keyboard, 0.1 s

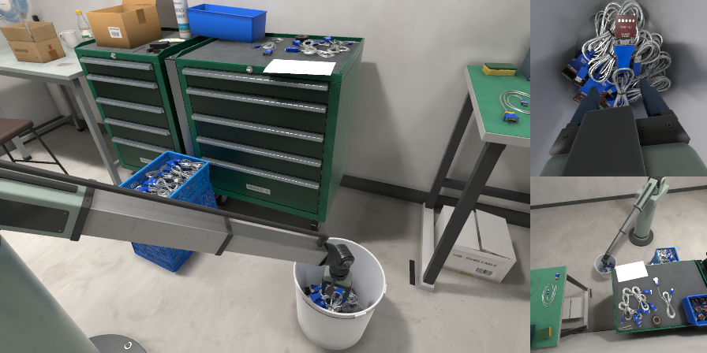R 225 1053 642, 0 100 0, 94 1 -34, 74. Camera 1222, -2 60 80, 100 4 0

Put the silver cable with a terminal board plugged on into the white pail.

> r22 z20
